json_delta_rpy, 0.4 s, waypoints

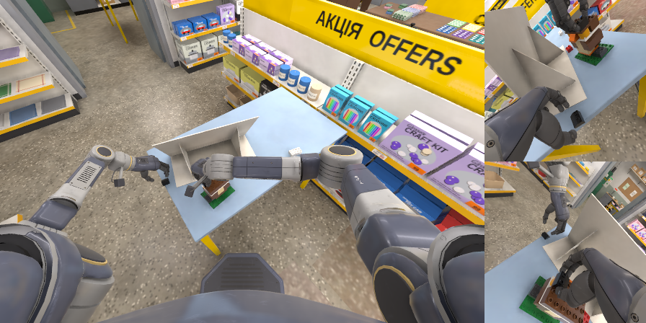R 424 150 900, 0 1 -100, 68 73 1, 25, tips 15 26 124, 24 67 125, 6 66 125, -10 42 56, -22 41 51. L 486 375 823, 0 0 -100, -49 87 0, 46, tips 15 -16 124, 23 -78 125, 6 -77 125, -10 -40 66, -21 -39 60. Base. Head 0 56. Camera 102 1 1513, 56 0 -83, 0 -100 0

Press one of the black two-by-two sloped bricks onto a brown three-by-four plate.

{"right": {"position": {"x": 0.3, "y": -0.5, "z": -4.3}, "rotation": {"roll": -0.3, "pitch": -0.3, "yaw": 0.5}, "grip": 0.11, "thumb": {"thumb_x": 2.0, "thumb_y": 18.9, "thumb_z": -5.5}, "index": {"index_x": -1.5, "index_y": -9.1, "index_z": -2.5}, "middle": {"middle_x": 0.0, "middle_y": -9.6, "middle_z": -4.0}, "ring": {"ring_x": -0.1, "ring_y": 0.6, "ring_z": -0.2}, "little": {"little_x": 0.4, "little_y": 0.0, "little_z": 0.0}}, "left": {"position": {"x": 0.7, "y": 0.4, "z": -0.5}, "rotation": {"roll": 0.0, "pitch": 0.1, "yaw": 0.0}, "thumb": {"thumb_x": 0.2, "thumb_y": 0.2, "thumb_z": 0.1}, "index": {"index_x": 0.0, "index_y": -0.2, "index_z": 0.0}, "middle": {"middle_x": 0.0, "middle_y": 0.6, "middle_z": 0.1}, "ring": {"ring_x": -0.1, "ring_y": -0.2, "ring_z": -0.3}, "little": {"little_x": 0.2, "little_y": 0.0, "little_z": 0.1}}, "base": {"forward": -0.1, "left": 0.1, "turn_left": 0.0}}
